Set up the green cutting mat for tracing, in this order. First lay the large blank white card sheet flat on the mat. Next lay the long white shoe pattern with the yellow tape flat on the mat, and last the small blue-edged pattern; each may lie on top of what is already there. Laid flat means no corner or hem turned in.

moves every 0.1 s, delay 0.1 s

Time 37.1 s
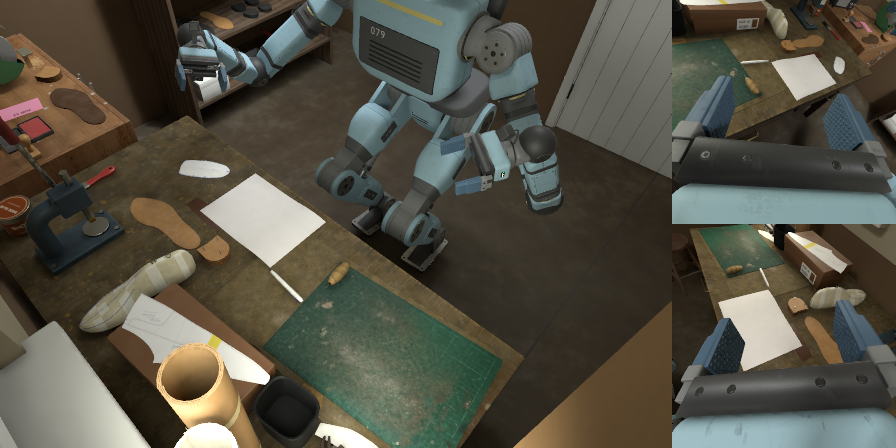C549 R412664511532523408412470462094e425722622 L556662431404525487482481596094e643731477

hold
L499500500
L496498502500502502500
L491495505501504504500e496501498
L485492508502507507500e494500496
L480489512503509510500e491500495
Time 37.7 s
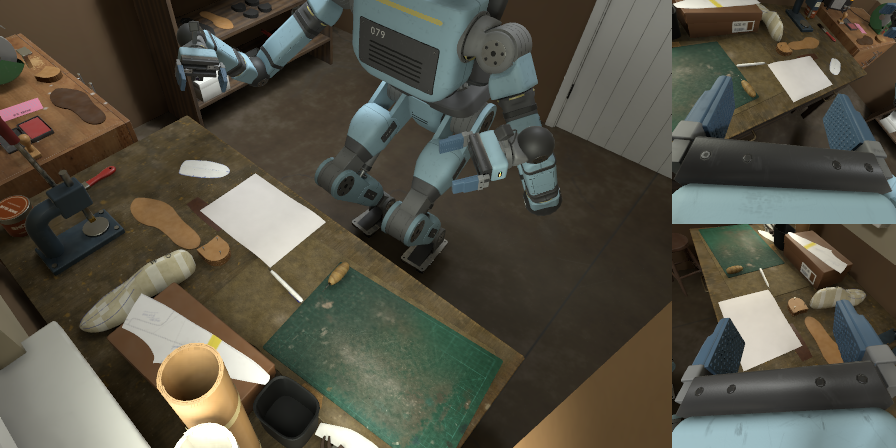C549 R412664511532523408412470462094e425722622 L554661432403522490485480597094e642732477

L475485515504511512500e487501494
L472481517506513515500e483501493
L470477520508515518500e481501492
L468474522510516519500e479500491
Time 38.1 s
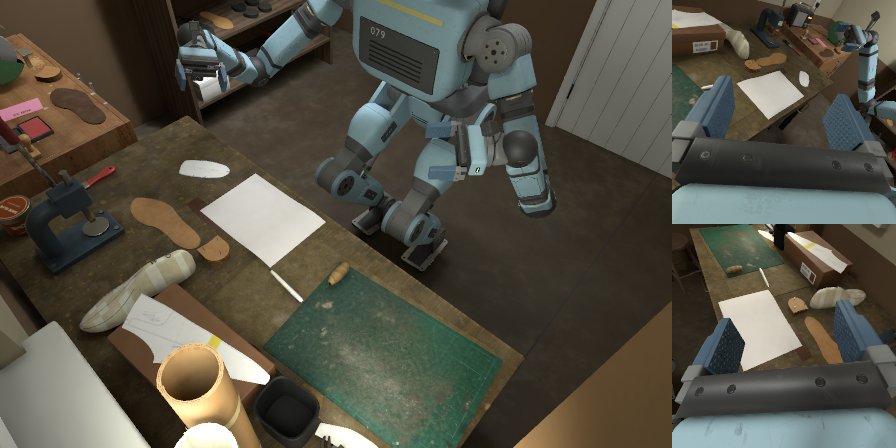C549 R412664511532523408412470462094e425722622 L543654439400504507506472596094e636732474

L467470522512517520500e475499489
L468467521516517521500e473498489
L467467518520517521500e471497488
L466467515523516519500e469495487
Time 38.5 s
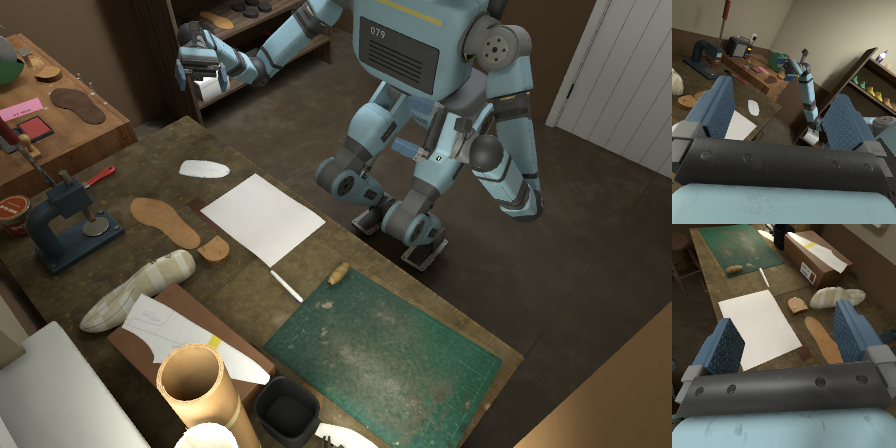C549 R412664511532523408412470462094e425722622 L529641448409472529539462584094e626731469

L463467511526516517500e467492486
L459469507529515513500e465489485
L452472504532513508500e463486484
L445477501533512503500e462481481
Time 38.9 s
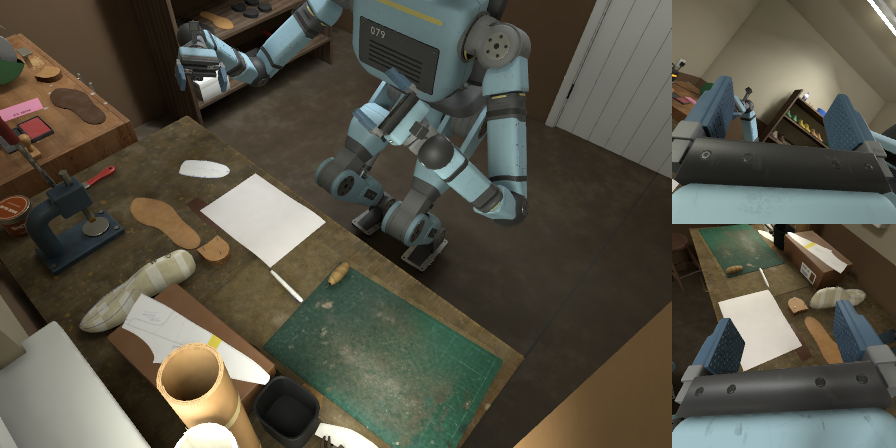C549 R412664511532523408412470462094e425722622 L512627453428438531567448553094e611727462

L438483501533511497500e461476480
L432491503532509490500e462471480
L429500507530507484500e464466480
L428511512527506478500e467463480
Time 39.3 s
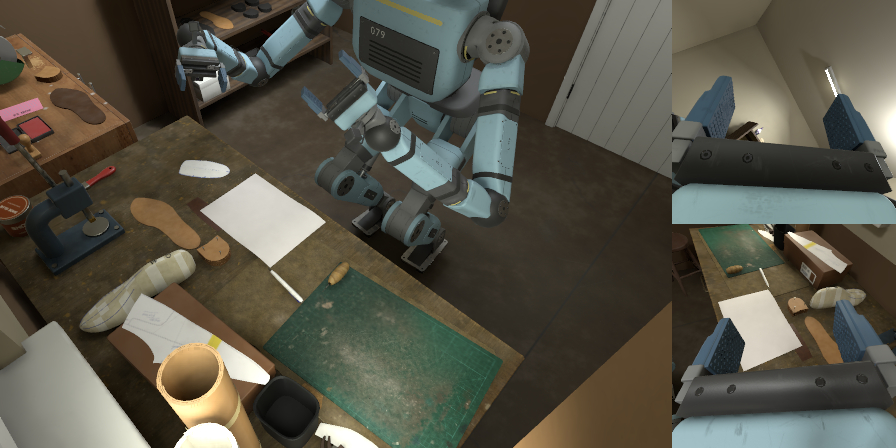C549 R412664511532523408412470462094e425722622 L486619454429430509570430510094e594717454

L430521516524504474500e469461481
L433531521520503470500e470458483
L441539524516501468500e472456485
L451546524512499466500e475455487
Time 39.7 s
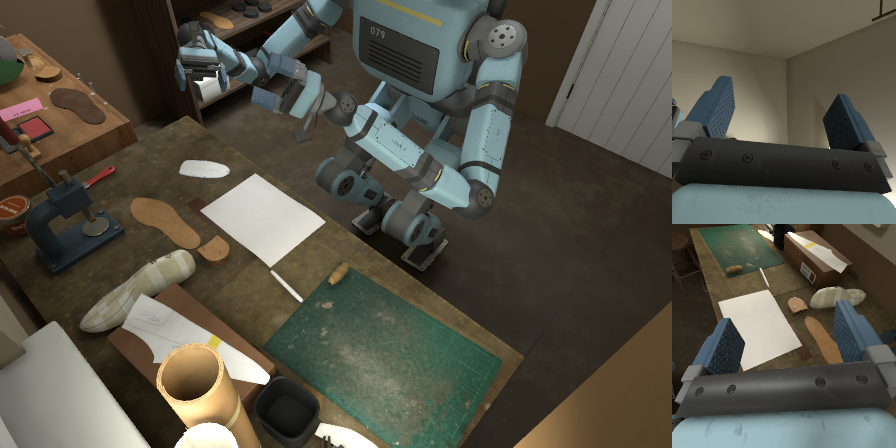C549 R412664511532523408412470462094e425722622 L455627461408460494540411477094e579701447

L461551522509498464500e478454489
L472553519506497464500e480454491
L483552515503497465500e483456493
L493549510501496466500e484459496
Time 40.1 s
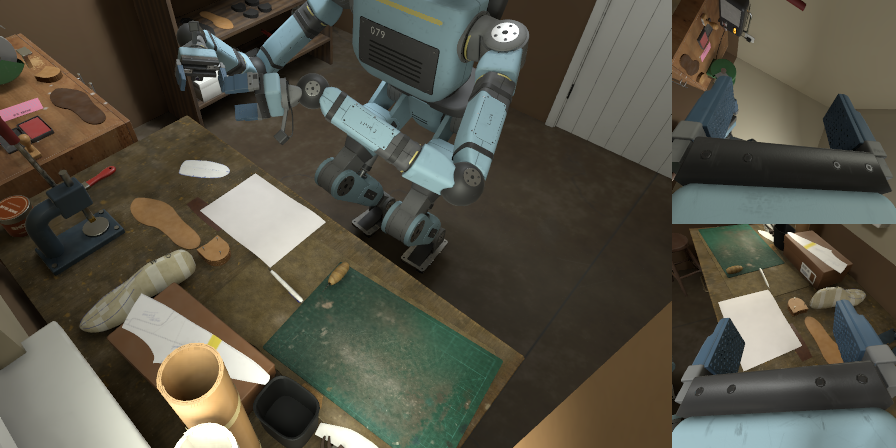C549 R412664511532523408412470462094e425722622 L437649471401512489493407463094e569682443

L501544506500495468500e485460498
L508539503499495470500e488464499
L512533499498495473500e490467500
L514527496497495476500e491470501
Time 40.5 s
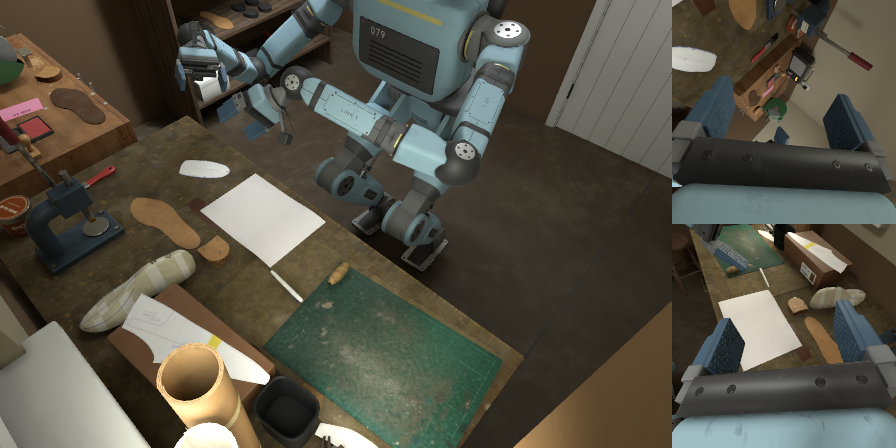C549 R412664511532523408412470462094e425722622 L437669474419556482453421461094e563666441

L515521495497495479500e492476502
L514515496498495483500e494478502
L512511496499496486500e496482501
L510507496499498490500e497489501
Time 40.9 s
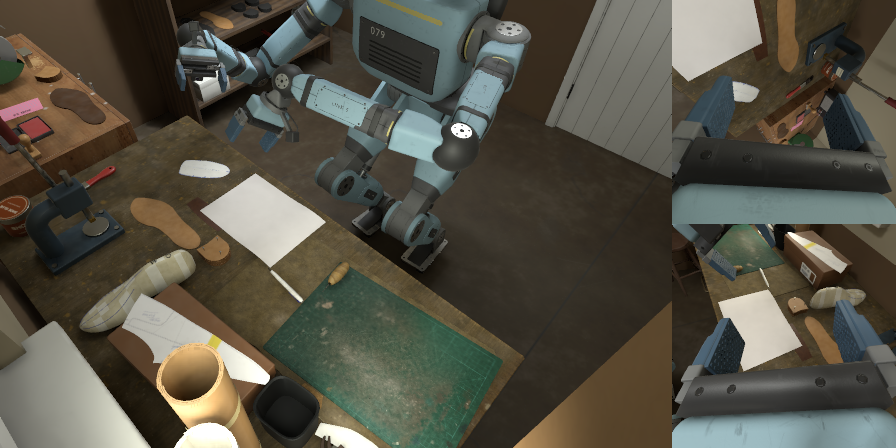C549 R412664511532523408412470462094e425722622 L443679472442577474434437459094e560655442

L506505497499499494500e498494501
L503501498499499497500
hold
hold
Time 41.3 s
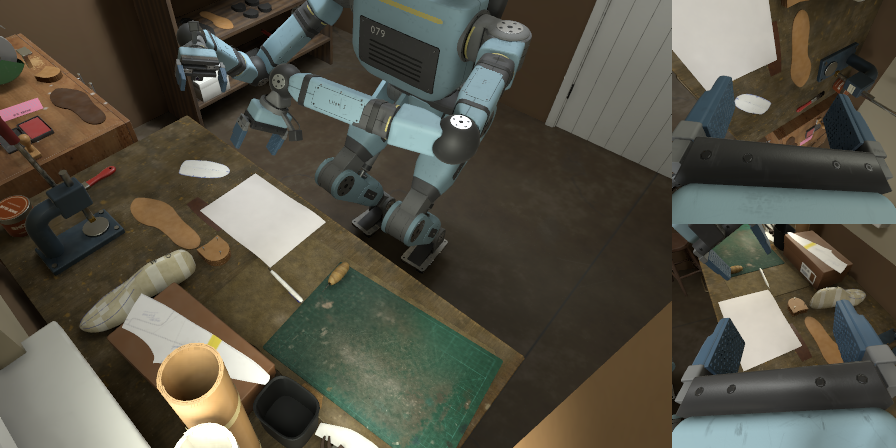C549 R412664511532523408412470462094e425721622 L446681471451583472428444459094e559651442

hold
hold
R500501500e499503499 L500502500e500501500
R500506500e499508499 L500507500e500506500
R500513500e499514499 L500513500e500513500
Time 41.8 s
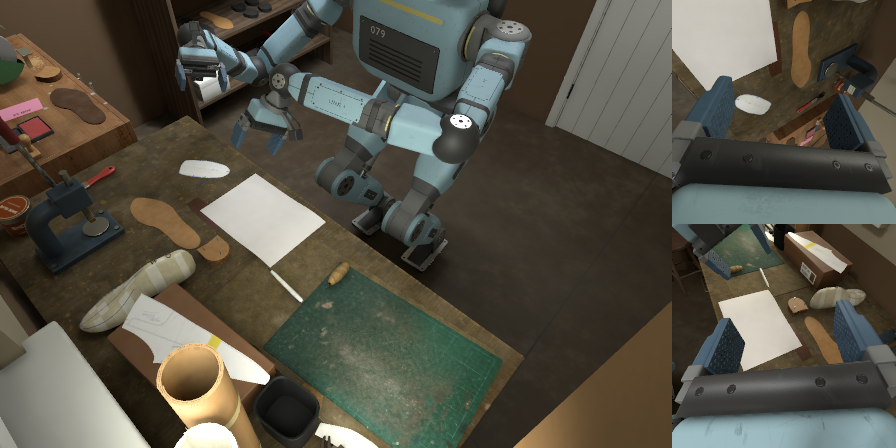C549 R412664511532523408412470462094e425722622 L446681471452583472428444459094e559651442

R500519500e500519500 L500518500e500519500
R500524500e501522501 L500524500e500523500
R500526500e502523502 L500527500e500524500
R500524500e501522501 L500524500e500522500
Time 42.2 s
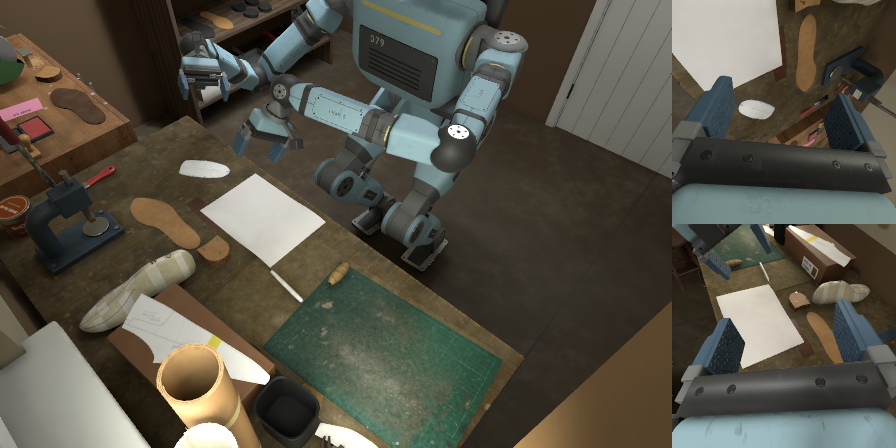C549 R412673511532523408412470462094e425730622 L446689471452583472428444459094e559659442

R500522500e500521501 L500522500e500522500
R500521500e500520500 L500520500e500521500
R500519500e500519499 L500518500e500519500
R500518500e500519499 L500518500e500518500
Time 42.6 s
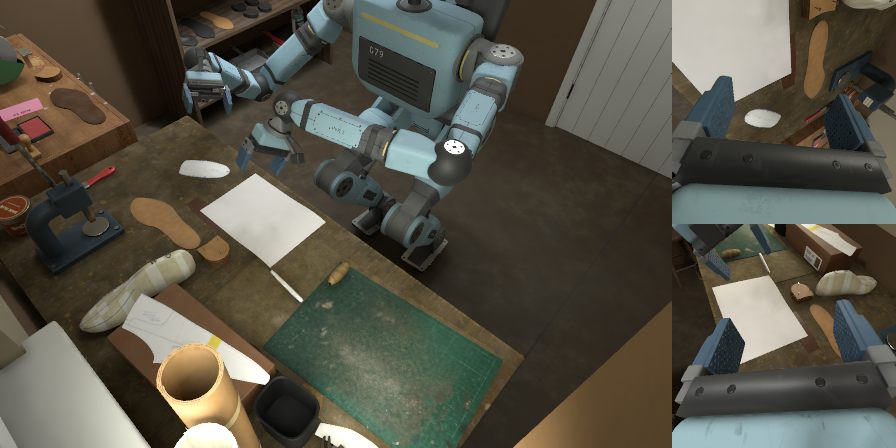C549 R412683511532523408412470462094e425739623 L446700471452583472428444458094e559669442

R500518500e499519500 L500519500e500519500
R500520500e499520500 L500520500e500520500
R500521500e500521500 L499521500e500521500
R500521500e500521500 L500521500e500521500
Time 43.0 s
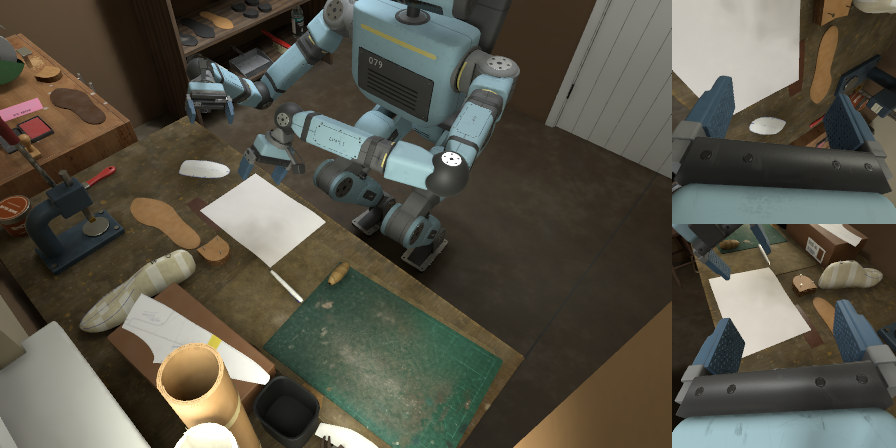C549 R412691511532523408412470462094e425748623 L446708471452583472428444459094e559677442

R500519500e499520499 L500519500e500520500
R500515500e498518497 L500515500e500518500
R500508500e498511498 L500508500e499511500
hold
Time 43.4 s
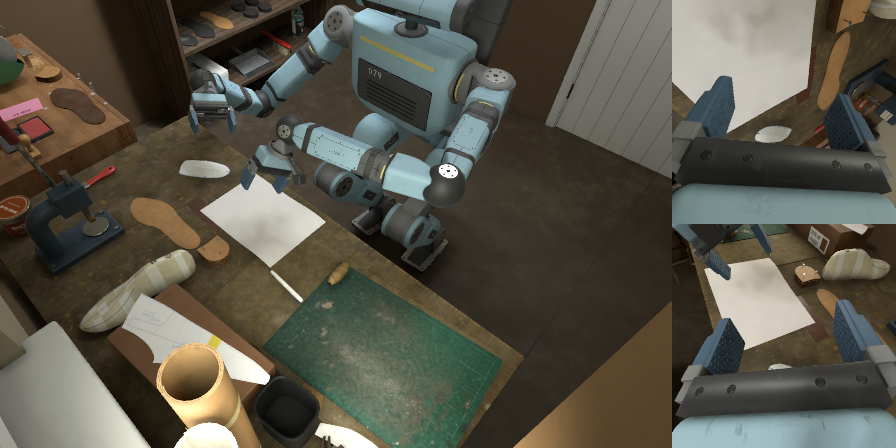C549 R412700511532523408412470462094e425757622 L446716471452583472428444459094e559686442

hold
R500501500
hold
L500501500
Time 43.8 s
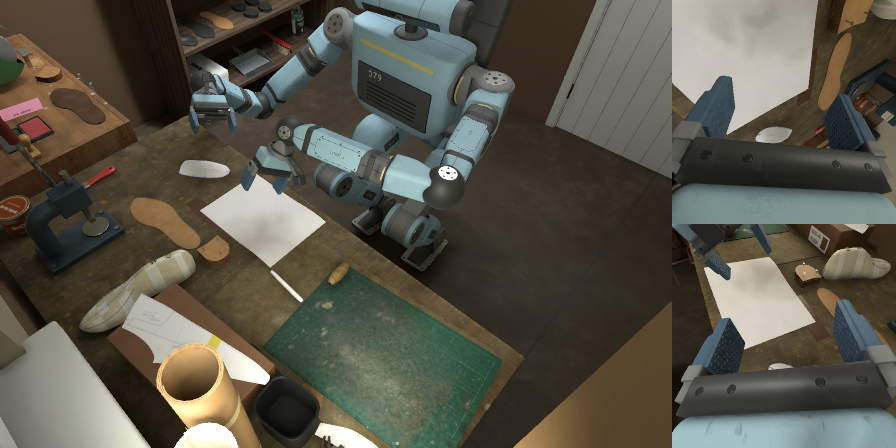C549 R412700511532523408412470462094e425758622 L446717471452583472428444459094e559687442

L500503500500500500489
L500509500501499499500
L499518499501498499464
L499527498501497499500
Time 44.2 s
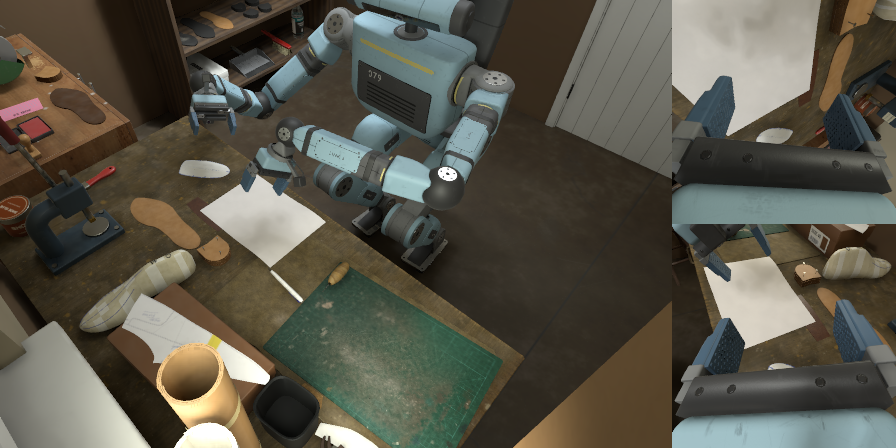C549 R412700511532523408412470462094e425758622 L446719471452583472428445458094e559688442

L499532498501497498470
L499534499501498498500
L499529500500498499500
L500522500500499500500
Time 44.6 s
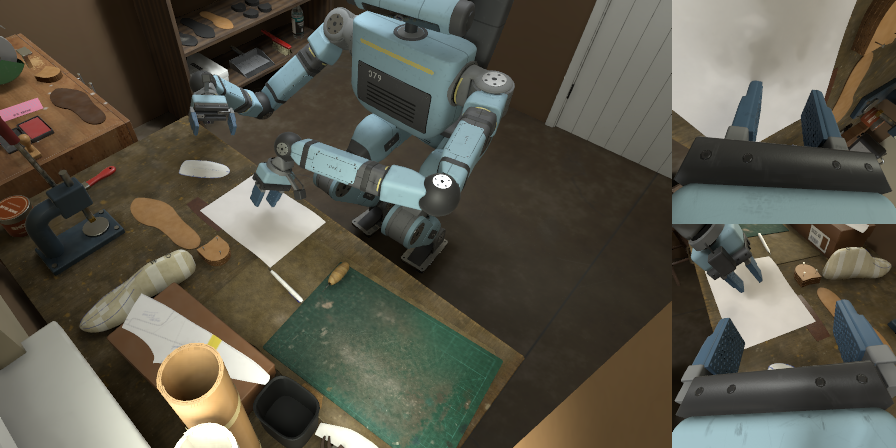C549 R412700511532523408412470462094e425758622 L445732470455585471429447454043e558695443

L503513503
L509508509499500501500e506501497
L515507516499500502500e508501496
L521507523499500502500e510502495
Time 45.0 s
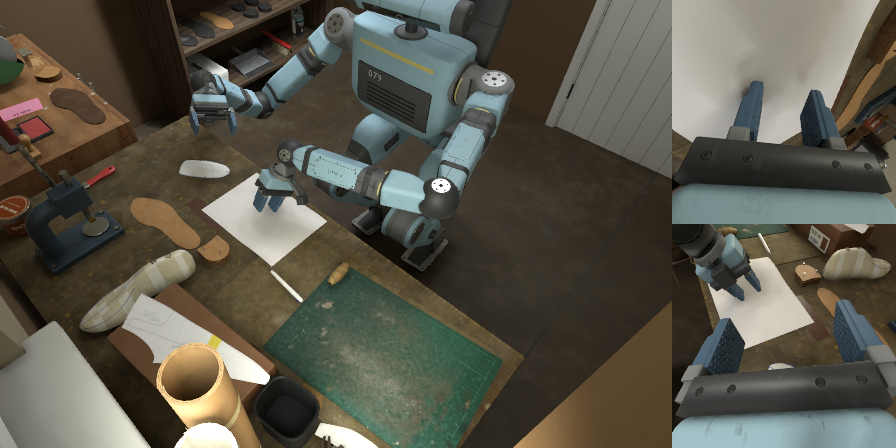C549 R412700512532523408412470462094e425758622 L447736471455584470430446454041e558697443

L523507523498500502500
L520507521498500502500
L514507515
L507508507500500500500
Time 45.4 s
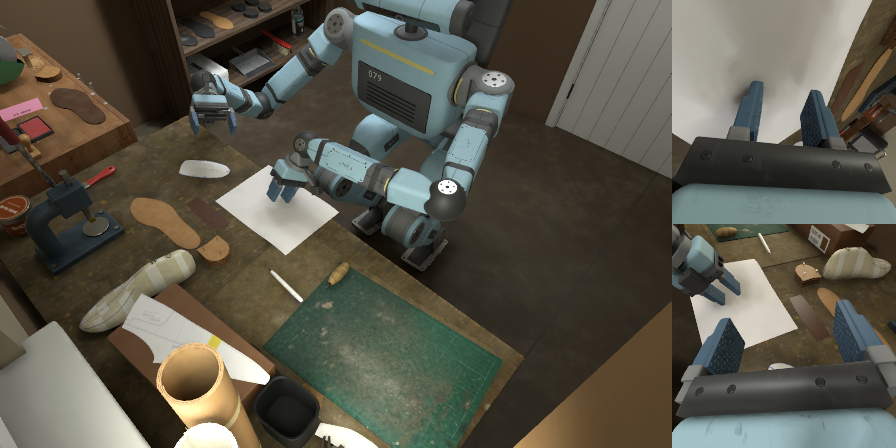C549 R412700512532523408412470462094e425758622 L456736481451581468432441456041e562697441

hold
hold
L503500502500500500500
L507493505499500502503
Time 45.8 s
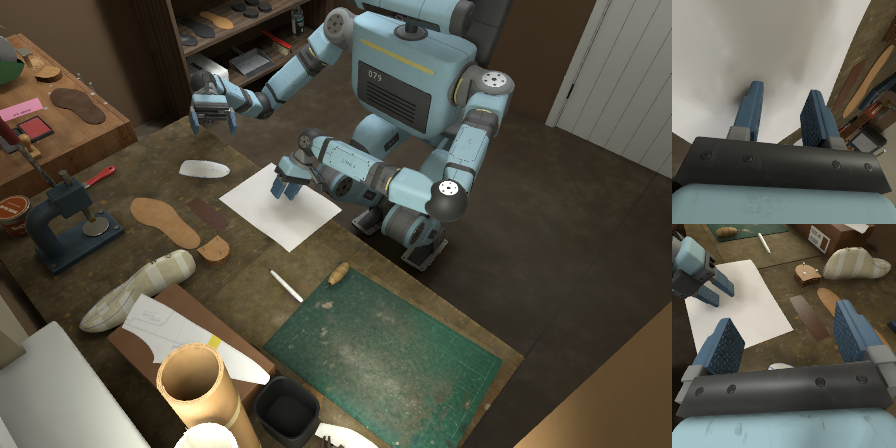C549 R412700512532523408412470462094e425758622 L457736482450580467433440456041e562697441

L514489512497500505500
L521488521495500507503
L525492526494500508500
L526497526494499509500
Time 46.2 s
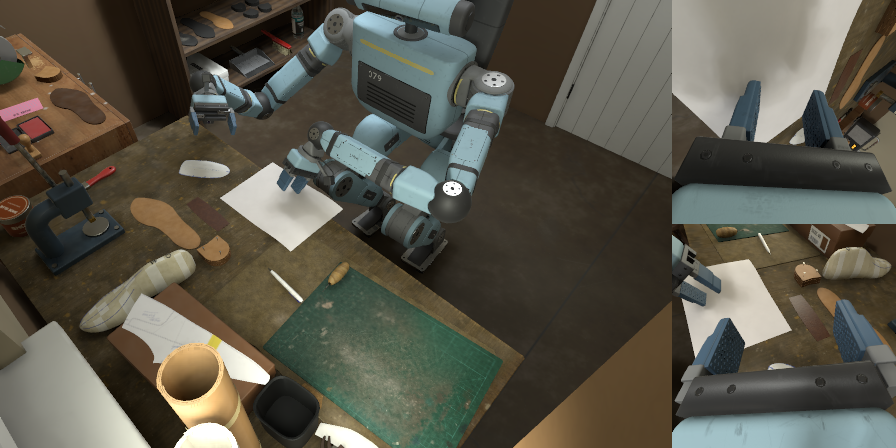C549 R412700511532523408412470462094e425758622 L463732488445575464437434459046e565696440

L523505522494499509500e501505500
L518514517494500509500
L510521509495500508500
L502524502495500508500
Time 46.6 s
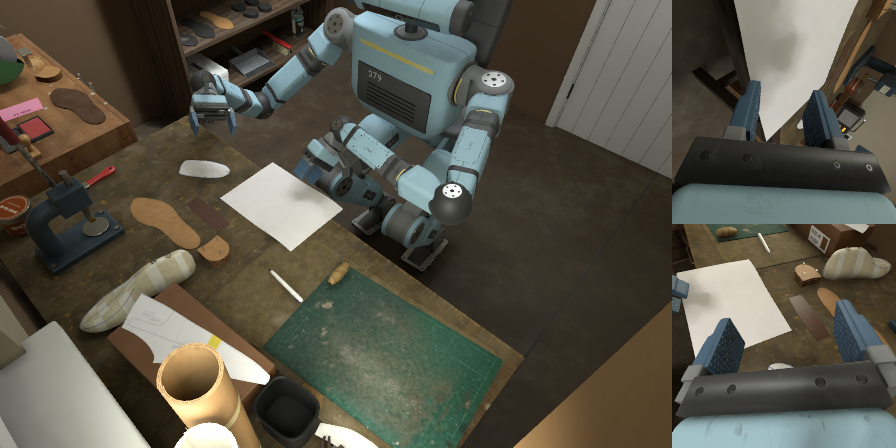C549 R412700511532523408412470462094e425758622 L473734498436563457447423465046e566699440

L497517498494500509500
L494507496493500510500
L492501495493500510500
L491499495493500510500e498503501
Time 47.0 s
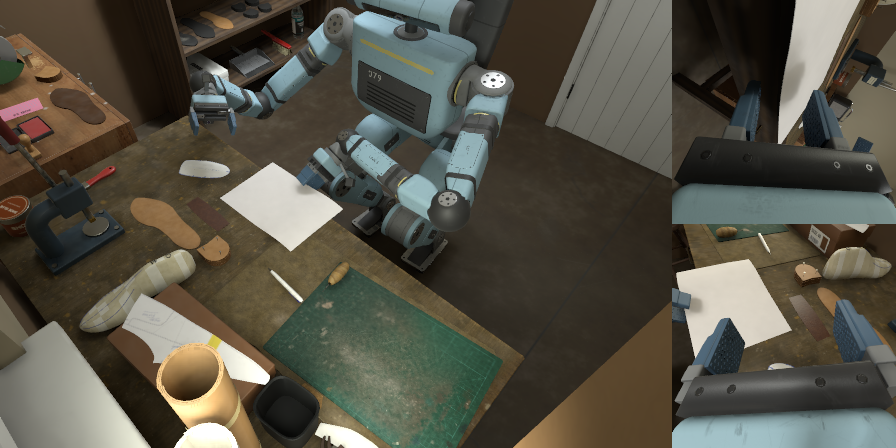C549 R412700511532523408412470462094e425758622 L472741497428550452459413472046e566705441

L492498495493500511500e498502501
L492498495493500511500e498502501
L494499495494500508500
L496499497496500505500
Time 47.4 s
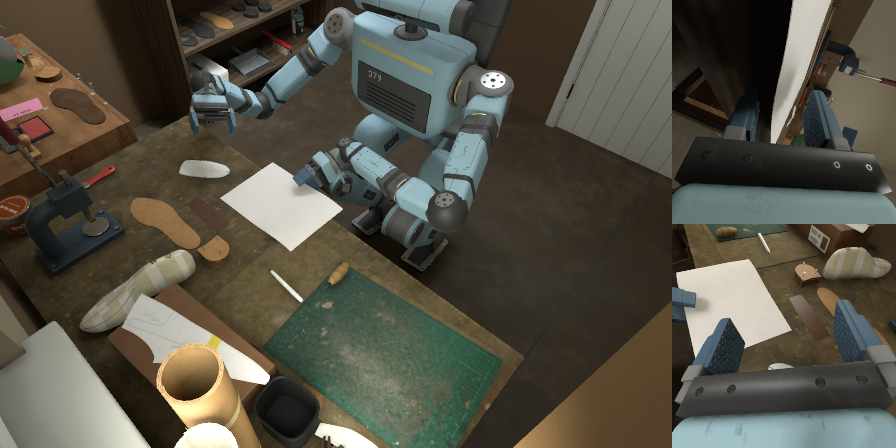C549 R412700511532523408412470462094e425758622 L469740495421532448473405482046e565707441

L498500499498500503500
hold
hold
L500500500500500500460
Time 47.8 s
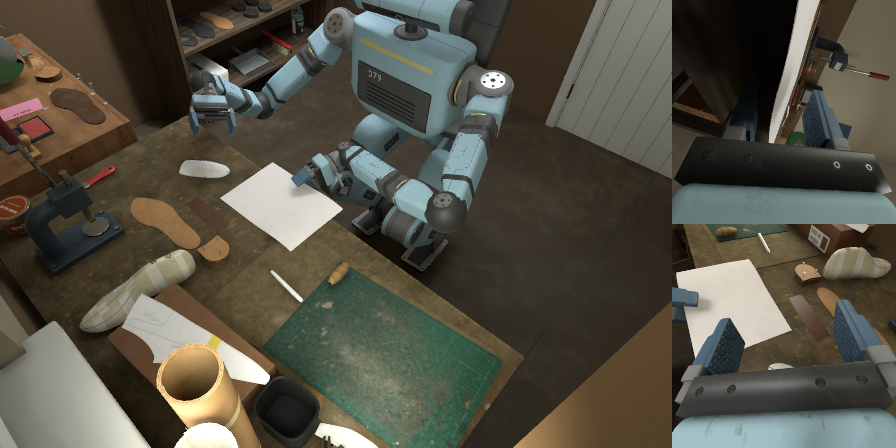C549 R412700511532523408412470462094e425758622 L468740494420526446479403486046e565708442

L500500500500500500460
L500500500500500500460
L500500500500500500476
hold
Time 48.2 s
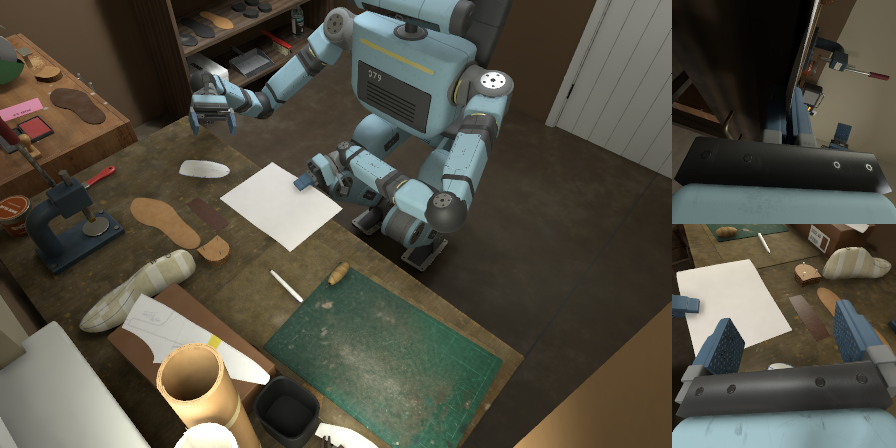C549 R412700511532523408412470462094e425758622 L468740494420526446479403486002e565708442

hold
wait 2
L500499500
L500493498
L500485496499500501500
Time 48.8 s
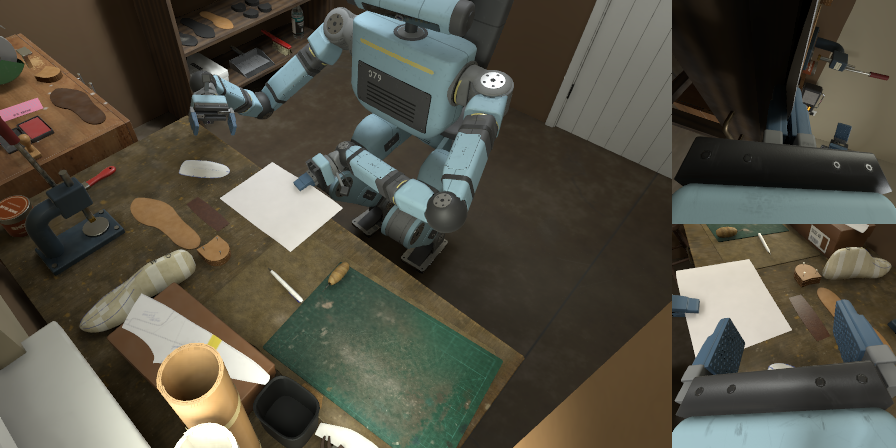C549 R412700511532523408412470462094e425758622 L468740494420526446479403486002e565707442

L500475495498500503500
L501466494497500504500e504480495
L501461492497500504500e506476494
L501462492497500504500e507480495
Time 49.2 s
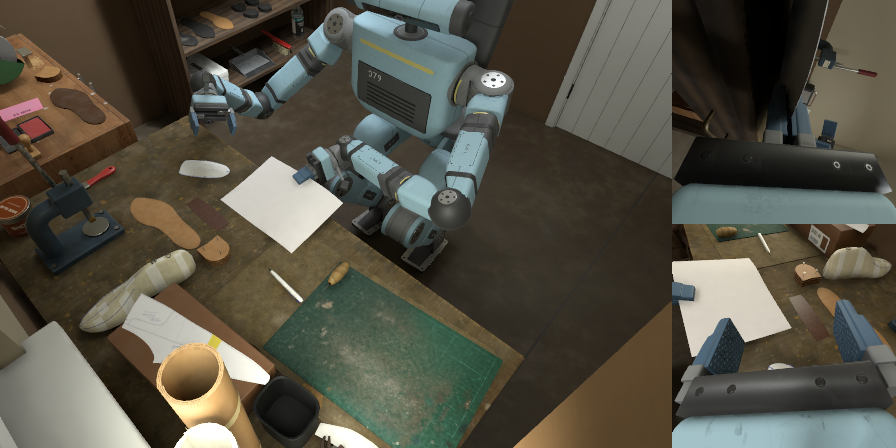C549 R412700511532523408412470462094e425758622 L468729492419521446482402488002e566702440

L501471494498500503500e505485497
L500481496499500502500
L500490498499500502500
hold
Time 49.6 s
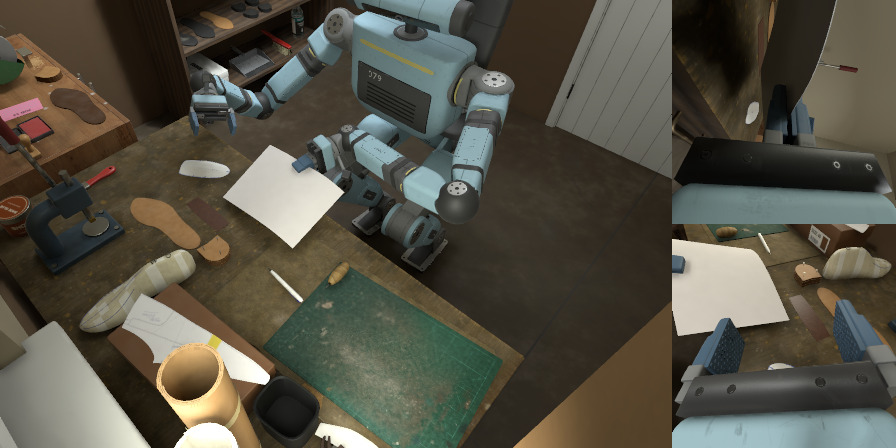C549 R412700511532523408412470462094e425758622 L468716489418517445486401491002e569695438

L500500500
hold
hold
hold
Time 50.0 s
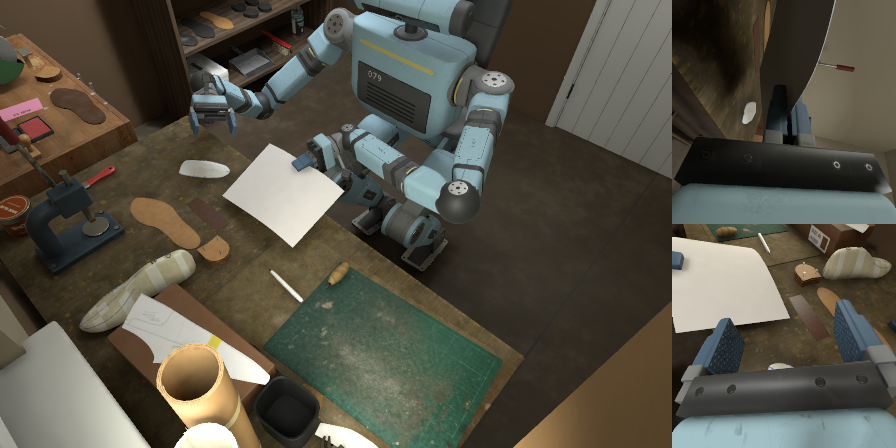C549 R412700511532523408412470462094e425758622 L468716489418515445487401492002e569695438

hold
hold
hold
hold
